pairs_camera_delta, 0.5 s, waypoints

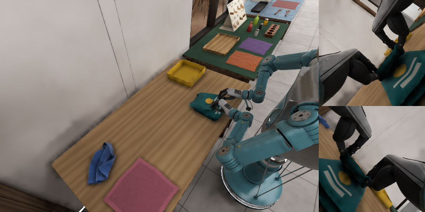R 418 -61 1108, -51 24 82, -76 -57 -31, 2, tips 16 30 124, 22 47 125, 6 47 125. L 352 6 1055, -43 16 89, 42 90 5, 2, tips 16 -31 124, 22 -48 125, 4 -47 125. Base. Camera 1719, -7 -66 -75

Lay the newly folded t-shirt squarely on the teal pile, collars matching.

R: position x=+6 y=+7 z=+3 rotation rx=+0.1 ry=+0.0 rz=+0.0 grip=-2 thumb thumb_x=+3 thumb_y=+29 thumb_z=-11 index index_x=-4 index_y=-20 index_z=-10 middle middle_x=-1 middle_y=-10 middle_z=-6 | L: position x=+6 y=+7 z=+2 grip=-2 thumb thumb_x=+2 thumb_y=-29 thumb_z=-12 index index_x=-3 index_y=+20 index_z=-9 middle middle_x=+1 middle_y=+9 middle_z=-6 | base forward=+0 left=+0 turn_left=+0.0
